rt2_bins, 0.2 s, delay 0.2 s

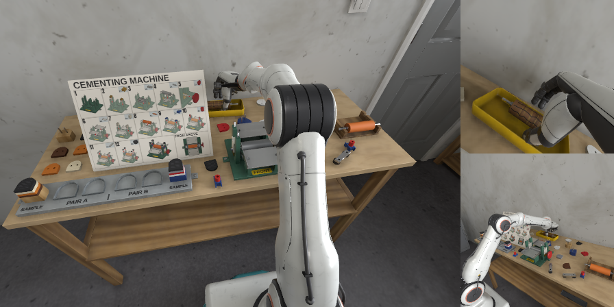R 882 41 47, 27 25 -93, 95 9 30, 64, tips 20 15 178, 34 100 178, 9 100 178, -14 57 93, -31 56 84. Base. Head -10 46. Camera 23 143 588, 69 -12 -72, -17 -99 0

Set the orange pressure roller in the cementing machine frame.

0 125 128 147 128 128 128 165 129 136 127 128 128 128 128 128 128 128 128 128 128 128 128 128 128 128 128 128
